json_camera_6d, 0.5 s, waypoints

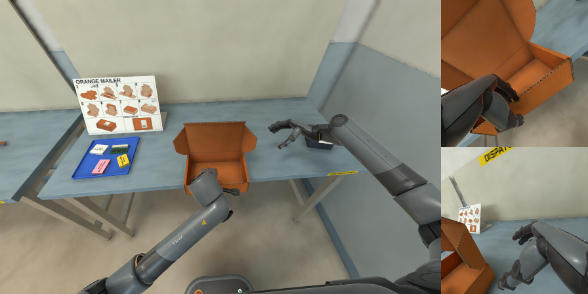R 240 -44 692, -79 48 39, -19 -79 58, 83, tips 17 -3 124, 28 96 125, 6 97 125, -17 96 121. L -32 163 650, -1 68 74, 5 74 -67, 27, tips 17 -25 123, 26 -69 124, 6 -68 124, -15 -69 121. Base. Camera 1495, 0 -68 -73
{"right": {"position": [0.240, -0.044, 0.692], "rotation": [-0.586, -0.377, -0.718, -0.193, -0.795, 0.575], "gripper": 0.083, "thumb": [0.017, -0.003, 0.124], "index": [0.028, 0.096, 0.125], "middle": [0.006, 0.097, 0.125], "ring": [-0.017, 0.096, 0.121]}, "left": {"position": [-0.032, 0.163, 0.650], "rotation": [0.999, -0.033, 0.038, 0.050, 0.736, -0.675], "gripper": 0.027, "thumb": [0.017, -0.025, 0.123], "index": [0.026, -0.069, 0.124], "middle": [0.006, -0.068, 0.124], "ring": [-0.015, -0.069, 0.121]}, "base": [0.000, 0.000, 0.000]}

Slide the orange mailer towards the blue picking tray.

{"right": {"position": [0.240, -0.044, 0.692], "rotation": [-0.587, -0.374, -0.718, -0.192, -0.797, 0.572], "gripper": 0.083, "thumb": [0.017, -0.003, 0.124], "index": [0.028, 0.096, 0.125], "middle": [0.006, 0.097, 0.125], "ring": [-0.017, 0.097, 0.121]}, "left": {"position": [-0.032, 0.163, 0.650], "rotation": [0.999, -0.025, 0.034, 0.041, 0.733, -0.679], "gripper": 0.017, "thumb": [0.017, -0.030, 0.123], "index": [0.025, -0.065, 0.124], "middle": [0.006, -0.062, 0.124], "ring": [-0.015, -0.065, 0.121]}, "base": [0.000, 0.000, -0.001]}
